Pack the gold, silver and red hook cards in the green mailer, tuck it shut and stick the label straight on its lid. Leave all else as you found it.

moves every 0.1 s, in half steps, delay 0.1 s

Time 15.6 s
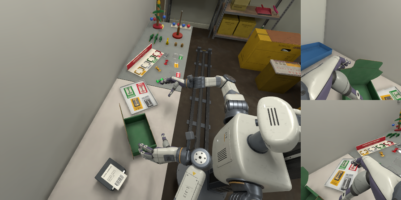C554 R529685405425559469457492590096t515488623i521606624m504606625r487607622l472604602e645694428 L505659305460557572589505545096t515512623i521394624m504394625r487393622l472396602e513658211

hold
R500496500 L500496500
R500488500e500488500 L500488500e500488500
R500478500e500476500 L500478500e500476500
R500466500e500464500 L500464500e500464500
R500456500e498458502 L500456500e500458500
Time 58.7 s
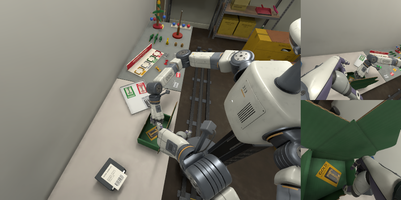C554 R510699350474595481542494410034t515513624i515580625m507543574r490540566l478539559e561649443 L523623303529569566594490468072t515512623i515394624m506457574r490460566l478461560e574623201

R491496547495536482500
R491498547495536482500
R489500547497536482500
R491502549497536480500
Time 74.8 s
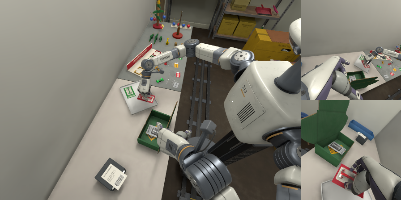C554 R500699395513599497474500403022t515522624i515572625m507544563r490543556l478542551e569640454 L523623304529569566594490468072t515512623i515394624m506457574r490460566l478461560e574623201

R526494426500458498500
R526494424500458498500
R526496424500458500500
R526498420500458500500
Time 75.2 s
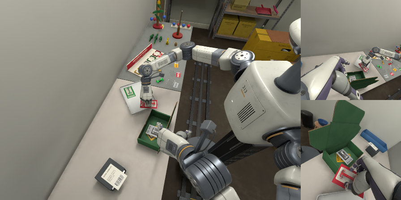C554 R505698381514599500502500400022t515522624i515572625m507544563r490543556l478542551e561643447 L523623304529569566594490468072t515512623i515394624m506457574r490460566l478461560e574623201

R527500418500458500500e455508450
R527502416500460500500e455506446
R527504416500460500500
R527508414500460498500
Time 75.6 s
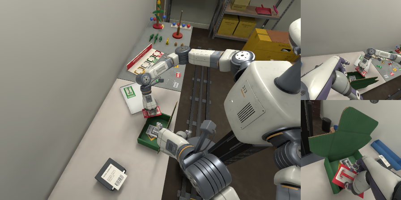C554 R510698365513599504530500404022t515522624i515572625m507544563r490543556l478542551e552645437 L523623304530569566594490468072t515512623i515394624m506457574r490460566l478461560e574623201

R525514414500458500500
R522530427500464500500
R517548443500474500500
R510566469500486500500
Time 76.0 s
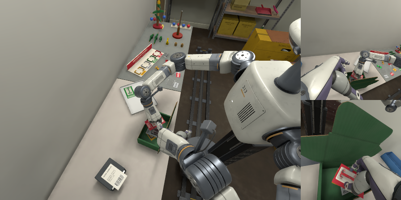C554 R514702350512599508553500415022t515522624i515572625m507544563r490543556l478542551e546649423 L523623303529569566594490468072t515512623i515394624m506457574r490460566l478461560e574623201

R503574488e501524476
R500570500
R500558502
R502534500
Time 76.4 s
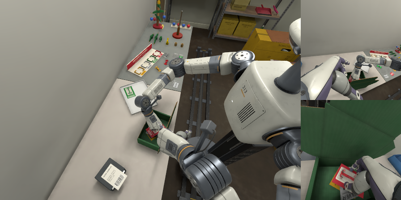C554 R515715347512599508557500418022t515522624i515572625m507544563r490543556l478542551e546654419 L523623304529569566594490468072t515512623i515394624m506457574r490460566l478461560e574623201

R500514500
hold
R500500500
hold
Rt500506499i500494499
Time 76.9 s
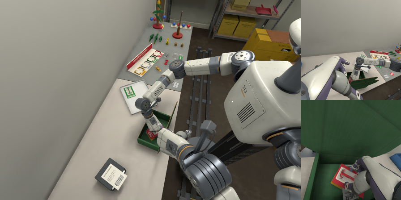C554 R515719347511599508556500417022t515522624i515572625m507544563r490543556l478542551e547654419 L523623304529569566594490468072t515512623i515394624m506457574r490460566l478461560e574623201

Rt499500500i500499500
Rt500498500i500502500
Rt500496500i500504500
Rt500493500i500507500m500499503r500499502l500499501
